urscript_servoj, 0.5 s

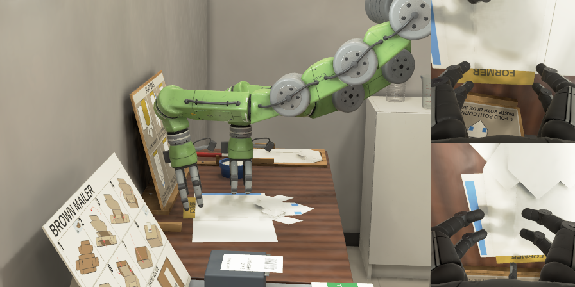R joints -27 -3 55 45 42 -120 -29, 488 11 31, 0 1 -100, -12 99 1, 54, tips 18 -35 134, 18 35 135, -18 35 135, -18 -35 135. L joints -8 48 0 42 139 127 63, 605 107 38, -20 -3 -98, -16 99 0, 105, tips 18 60 147, 18 -60 147, -18 -60 147, -18 61 146. Torso joints 733. Base. Camera 359 1881 617, 10 -97 -24, -99 -10 0
servoj([-0.4702, -0.0492, 0.9661, 0.7905, 0.7276, -2.1012, -0.5008]) # right
rq_move(146) # right
set_thumb([0.018, -0.035, 0.134]) # right
set_index([0.018, 0.035, 0.135]) # right
set_middle([-0.018, 0.035, 0.135]) # right
set_ring([-0.018, -0.035, 0.135]) # right
servoj([-0.1442, 0.8388, 0.0064, 0.7257, 2.4191, 2.2079, 1.0952]) # left
rq_move(44) # left
set_thumb([0.018, 0.060, 0.147]) # left
set_index([0.018, -0.060, 0.147]) # left
set_middle([-0.018, -0.060, 0.147]) # left
set_ring([-0.018, 0.061, 0.146]) # left
set_torso([0.733])
set_base([0.000, 0.000, 0.0000])

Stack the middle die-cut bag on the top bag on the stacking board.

servoj([-0.4613, 0.0020, 0.8638, 0.7659, 0.6669, -1.9905, -0.5803]) # right
rq_move(145) # right
set_thumb([0.018, -0.035, 0.135]) # right
servoj([-0.1439, 0.8429, 0.0035, 0.7214, 2.4218, 2.2035, 1.0975]) # left
rq_move(43) # left
set_index([0.018, -0.061, 0.147]) # left
set_ring([-0.018, 0.060, 0.147]) # left
set_base([0.000, 0.000, -0.0002])
